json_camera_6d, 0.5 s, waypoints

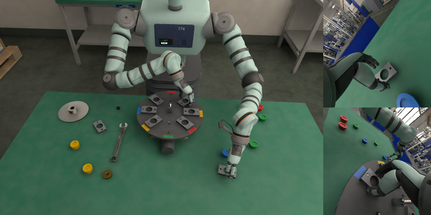R 112 -32 1061, 1 71 70, 65 53 -54, 35, tips 12 14 104, 17 61 105, 3 62 105. L 260 232 882, 1 71 71, 29 -68 68, 55, tips 13 -6 105, 18 -73 105, 3 -73 105. Base. Camera 822, -1 -71 -70
{"right": {"position": [0.112, -0.032, 1.061], "rotation": [0.758, -0.462, 0.460, 0.652, 0.530, -0.543], "gripper": 0.035, "thumb": [0.012, 0.014, 0.104], "index": [0.017, 0.061, 0.105], "middle": [0.003, 0.062, 0.105]}, "left": {"position": [0.260, 0.232, 0.882], "rotation": [-0.957, -0.201, 0.212, 0.291, -0.677, 0.676], "gripper": 0.055, "thumb": [0.013, -0.006, 0.105], "index": [0.018, -0.073, 0.105], "middle": [0.003, -0.073, 0.105]}, "base": [0.000, 0.000, 0.000]}

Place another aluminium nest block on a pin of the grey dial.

{"right": {"position": [0.113, -0.032, 1.060], "rotation": [0.759, -0.462, 0.459, 0.651, 0.531, -0.542], "gripper": 0.039, "thumb": [0.012, 0.012, 0.104], "index": [0.017, 0.064, 0.105], "middle": [0.003, 0.065, 0.105]}, "left": {"position": [0.259, 0.249, 0.897], "rotation": [-0.957, -0.201, 0.211, 0.291, -0.675, 0.678], "gripper": 0.040, "thumb": [0.013, -0.012, 0.105], "index": [0.018, -0.064, 0.105], "middle": [0.003, -0.064, 0.105]}, "base": [0.000, 0.000, 0.000]}
